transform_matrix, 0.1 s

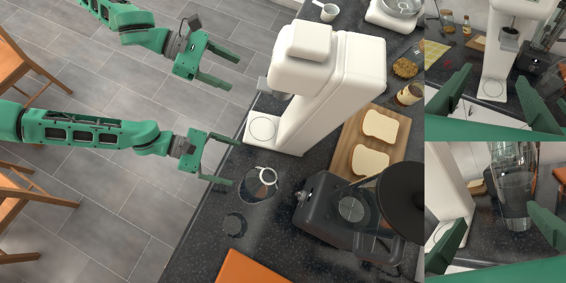R 569 68 99, 93 30 -21, 31 -95 2, 104. L 466 232 235, 91 27 -33, 26 -96 -6, 73. Base. Camera 606 -99 696, -18 30 -94, 86 52 0
right matrix: 0.196 0.313 0.929 0.569 0.084 -0.949 0.302 0.068 0.977 0.019 -0.212 0.099; gripper: 0.104
left matrix: 0.333 0.262 0.906 0.466 0.033 -0.963 0.267 0.232 0.942 -0.059 -0.330 0.235; gripper: 0.073
base: 0.000 0.000 0.000

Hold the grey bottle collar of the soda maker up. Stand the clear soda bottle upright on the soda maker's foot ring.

right matrix: 0.300 0.058 0.952 0.566 0.023 -0.998 0.053 0.056 0.954 0.006 -0.301 0.101
left matrix: 0.396 0.277 0.875 0.476 0.102 -0.961 0.258 0.218 0.912 -0.013 -0.409 0.268
